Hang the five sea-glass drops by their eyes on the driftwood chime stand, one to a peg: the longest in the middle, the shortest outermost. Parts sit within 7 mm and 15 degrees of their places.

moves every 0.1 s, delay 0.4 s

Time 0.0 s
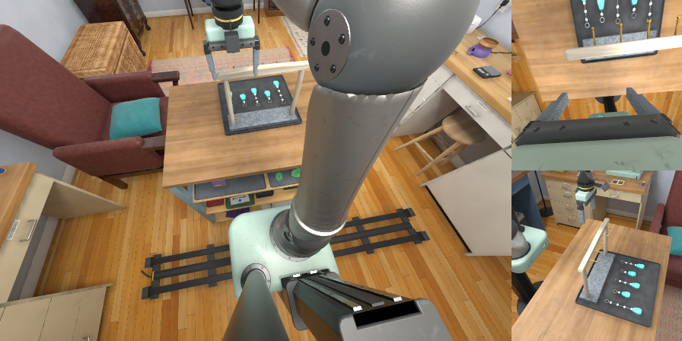C563 R484583370500600500599500517110e523518288

hold
R500497500
R500490500e500491500
R500482500e500482500
R500477500e500478500
R500476500e500479500
R500478500e500480500
R500482500e500480500
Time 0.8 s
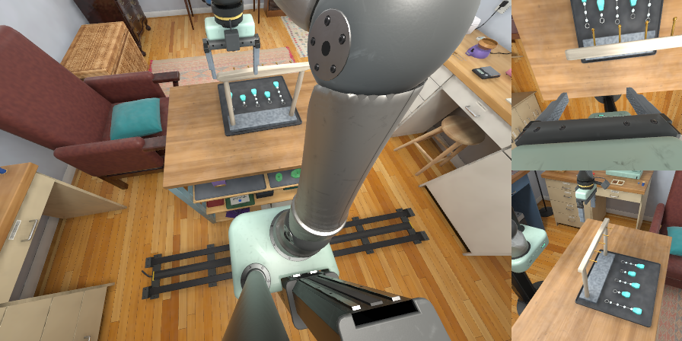C563 R484582370500600500599500517110e523520288

R500489500e500482500
hold
hold
hold
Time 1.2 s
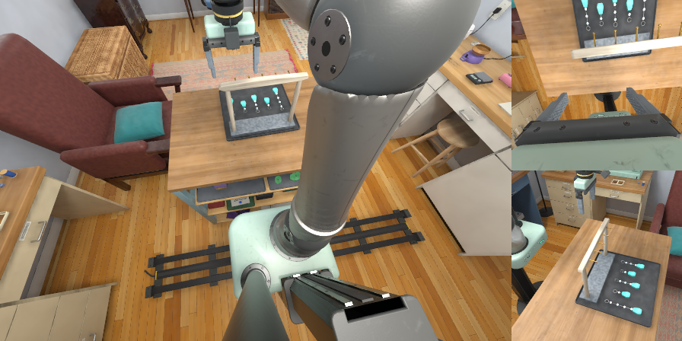C563 R484581370500600500599500517110e523519288

hold
hold
R502502506499500500500
R504504514498500500500
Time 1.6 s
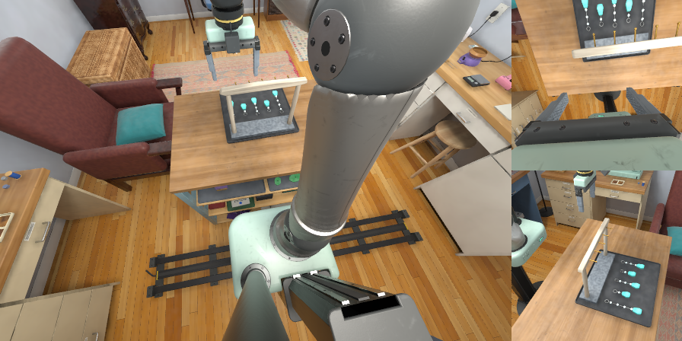C563 R484583370500600500599500517110e523518288

R507509527497499499500
R510512536496499499500
R512514543495500499500
R513514545494500499500
R513515545494499499500
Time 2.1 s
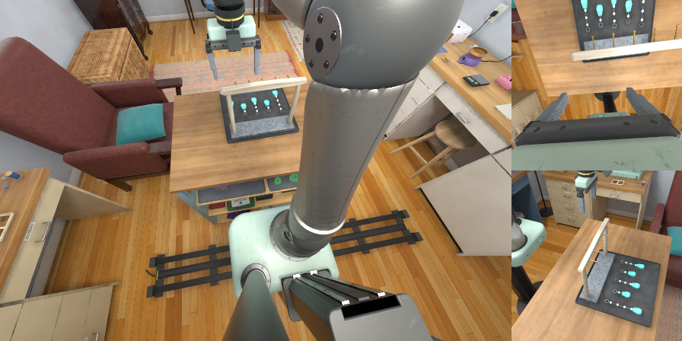C563 R485583373500600498598500517110e522519291

R513515545495499499500
R513514544495499499500
R512513540495499499500
R509510529497500499500
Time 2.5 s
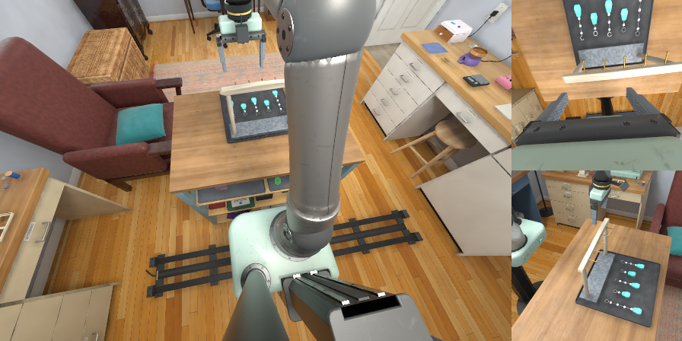C563 R490589391502600490598500518110e518527310

R505506517499500499500
R502502507
R501501503
R500500500500500500500
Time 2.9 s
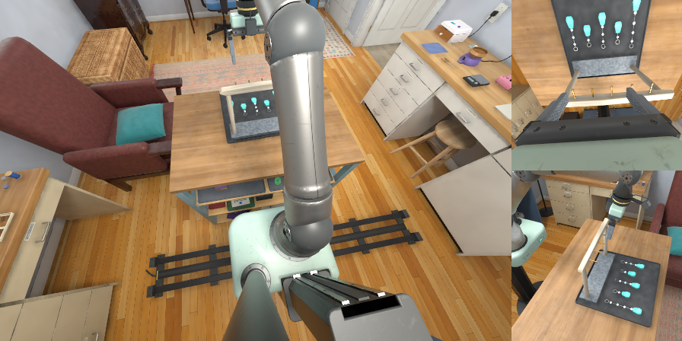C563 R496595410503598482598501520110e516543332

hold
hold
hold
R500499500
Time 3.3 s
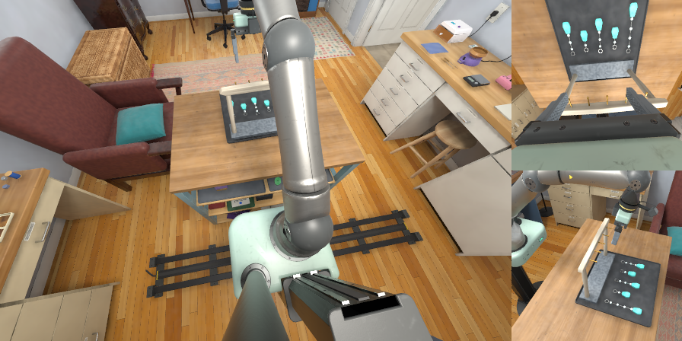C563 R497597414504598481598500520110e515549338

hold
R500501501500500500460
R501507502500500500460
R502514504499500500460
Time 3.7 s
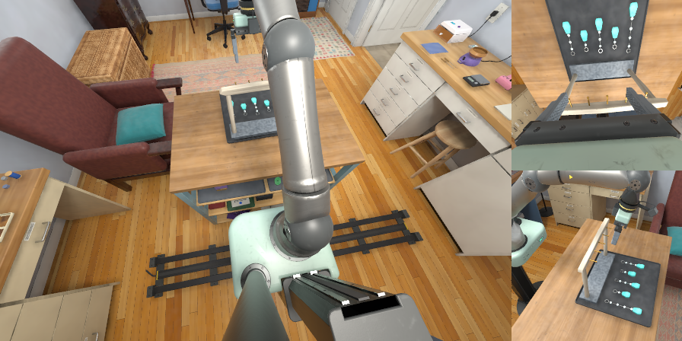C563 R497597414504598481598500520110e515549338

R503526507499500500460
R504537509499500500464
R505543510499500499500
R505546512499500499500
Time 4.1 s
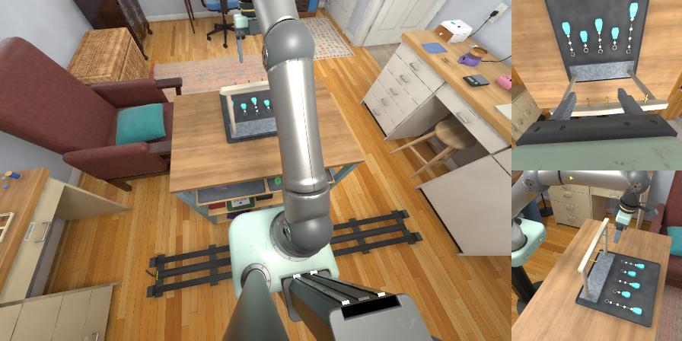C563 R497599415504598481598500520068e515549338

R505548512499500500500
R505548510499500500500
R504548507
R502549506
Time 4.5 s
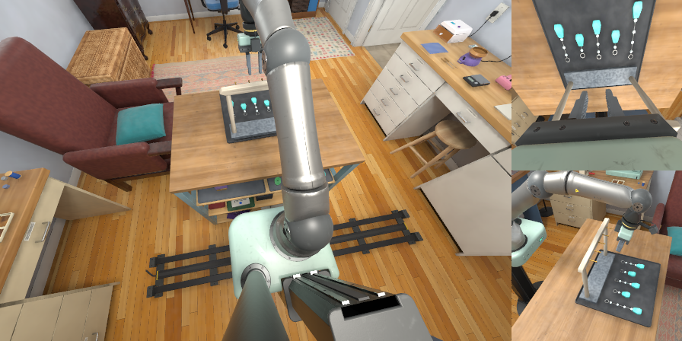C563 R499615419505598479598500520033e515554342

R501548503500500500500
R501548499
R501544495
R501539493
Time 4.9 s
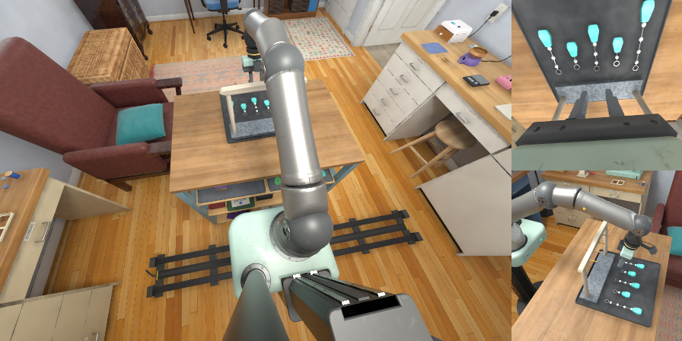C563 R501637423505597477598500520033e515563348

R501528493
R501517495
R500507497
hold
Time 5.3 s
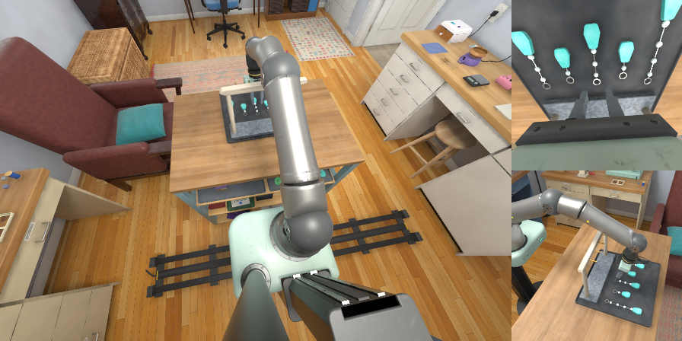C563 R502657422505597477598500520033e515570352

R500500500
hold
hold
R500505500500500500497
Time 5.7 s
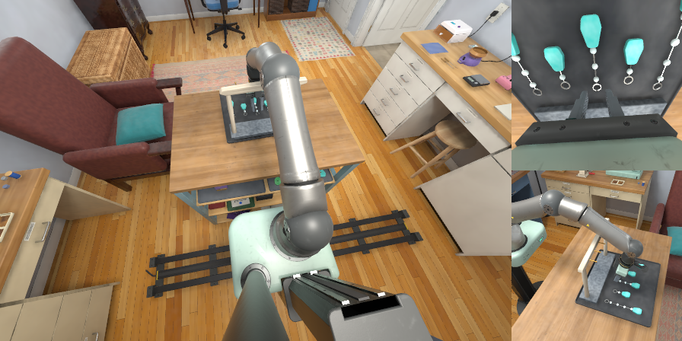C563 R502664420505597477598500520033e515571352

R501509499
R501512498500500500497
R501512498500500500497
R500510500500500500497
R500507500
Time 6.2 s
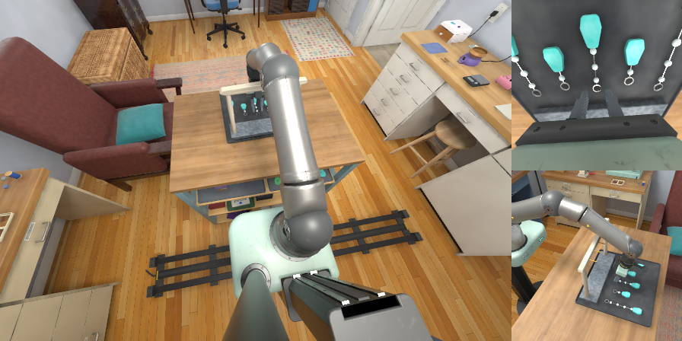C563 R502666420505597477598500520030e515571352

R500503500
R500501500
R500500500500500500497
R500500500
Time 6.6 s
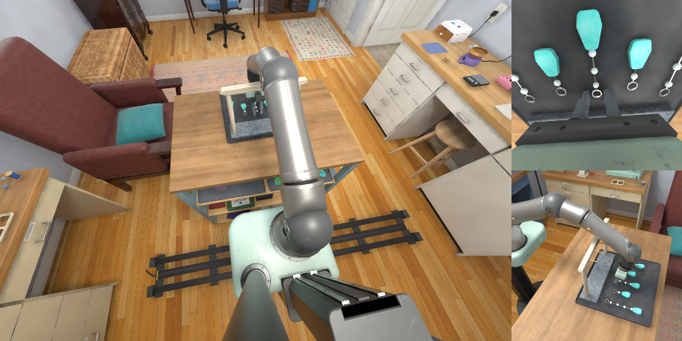C563 R502670420505597477598500520026e515573353

R500500500500500500497
hold
R500500500500500500497
hold
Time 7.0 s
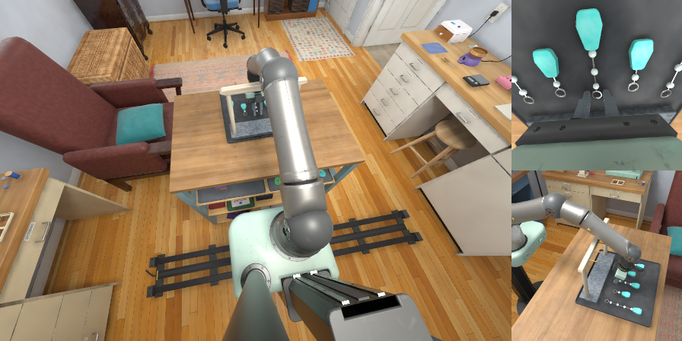C563 R502671420505597477598500520023e515574353

R500499500
R500493501
R499484502
R499471505
R498460508
R498454509
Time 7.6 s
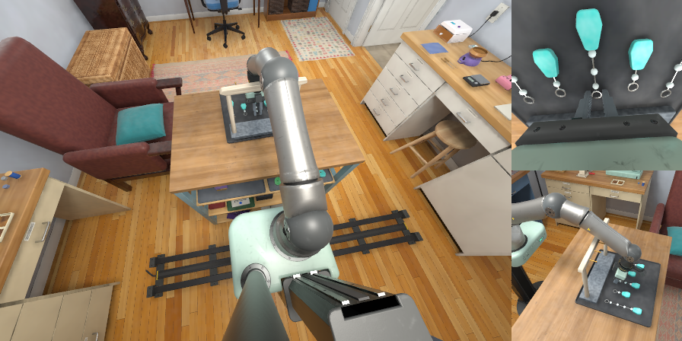C563 R502670420505597477598500520019e515574353

R499450507
R500449503502500501500
R500448501506500501500
R500448500511500502500
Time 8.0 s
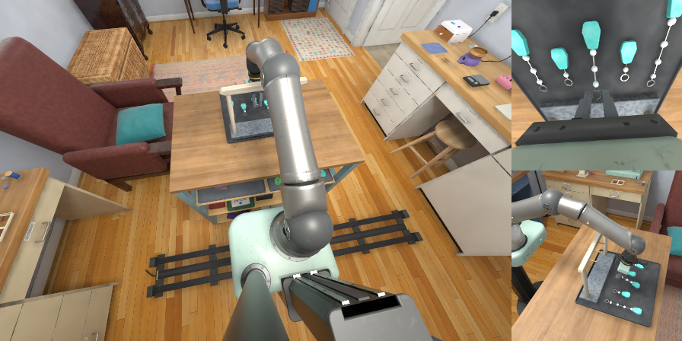C563 R502656422505597477598500520020e515570352

R501449499514500503500
R509454495510500502497
R519462491
R530472485495500499500
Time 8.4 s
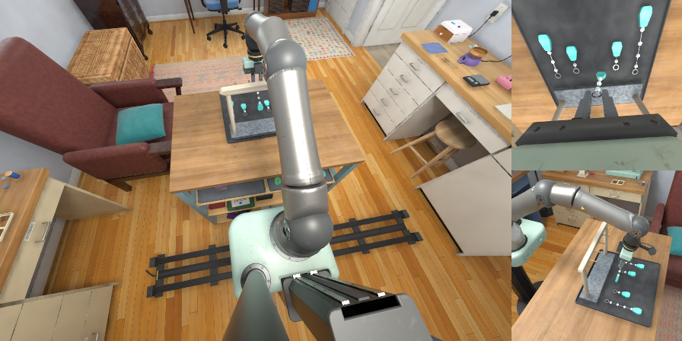C563 R501633424504599484598500520019e516561347

R535478479488500498500
R526487480487500498500
R514495483488500498500
R506498487491500498500
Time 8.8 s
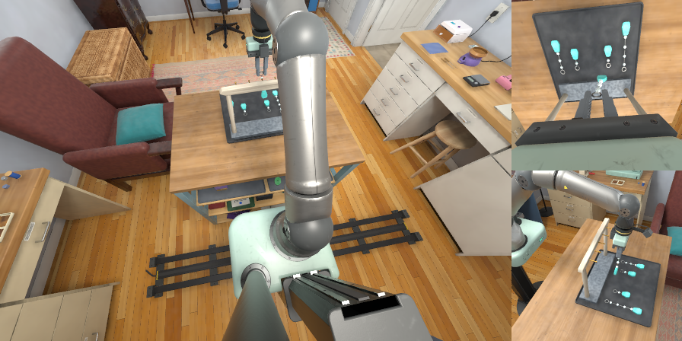C563 R507615421501600494598500520019e520546336

R503500491493500498500
R501500494
hold
hold
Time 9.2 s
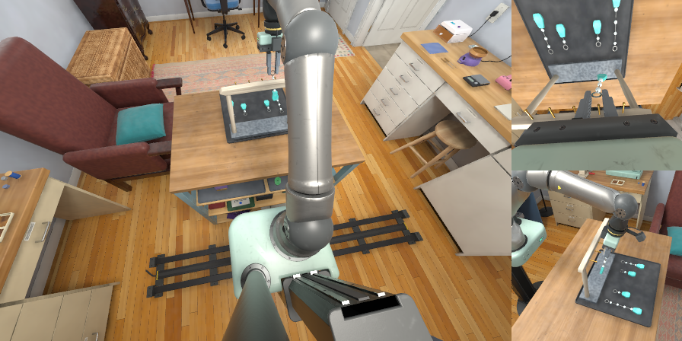C563 R517609413504597477598500520019e524545336

hold
hold
hold
R500500500502500502500
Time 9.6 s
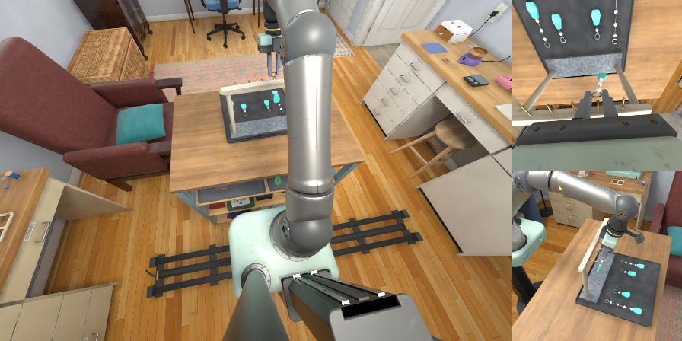C563 R517609411506596473598500520019e524546337

R500501499504499504500
R501500497506499506500
R501500497507499507500
R501500497507499508500
R501500497507499508500
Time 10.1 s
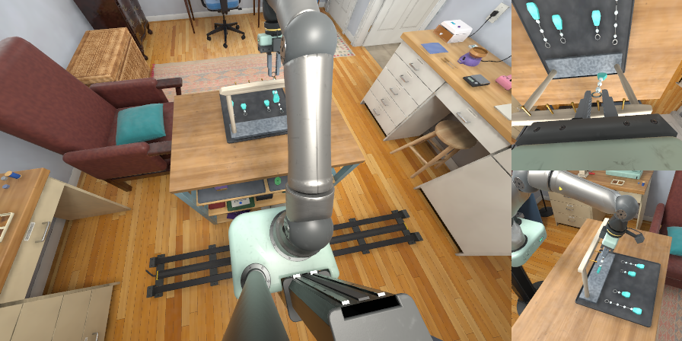C563 R517610411504596474598501520019e524545336

R500500497507499507500
R501499495506499506500
R502499490
R503500486501500501497
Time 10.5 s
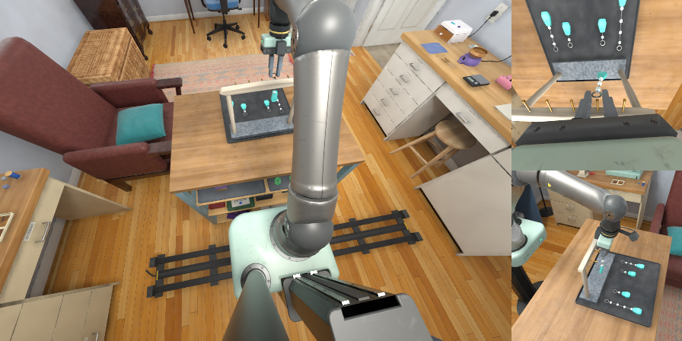C563 R518610409495598483597509522019e528539330

R502502488
R502504493
R501503497
R500502499
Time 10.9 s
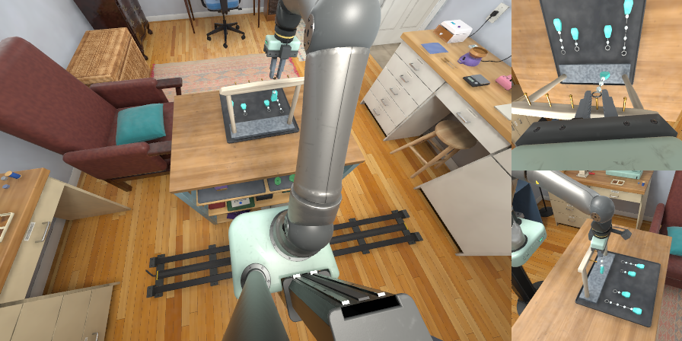C563 R518610407487599491596515524019e531534323

hold
hold
hold
hold
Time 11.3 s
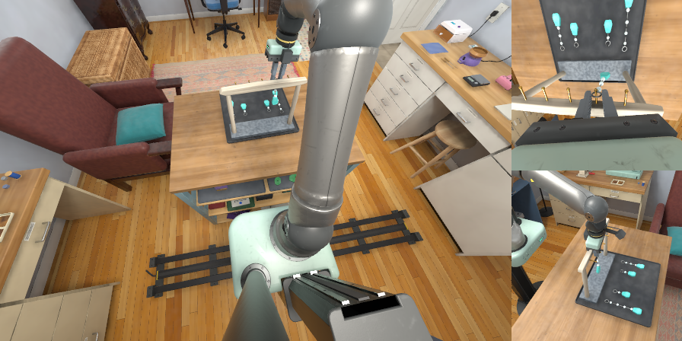C563 R519611403486599492596515524019e531531320

R500501500500500500514
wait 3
R499500504
R498500510
R497500517
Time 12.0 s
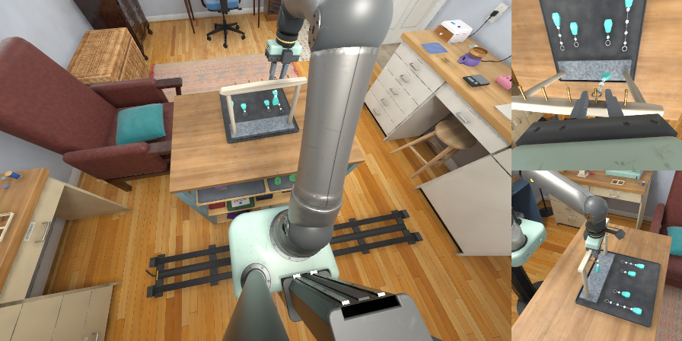C563 R519611403486599492596515524033e531531320

R496500525
R500507528498500498500
R509517526496501496500
R517525524496501494500
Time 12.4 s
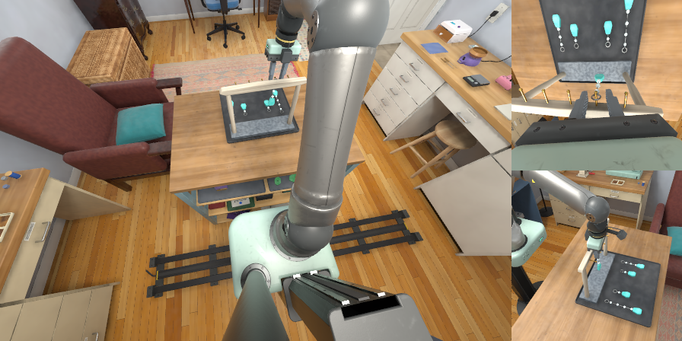C563 R519611405486599492596515524033e531533322

R522531524495501492500
R523536523494502492500
R522539522494502493500
R519540518495501494500
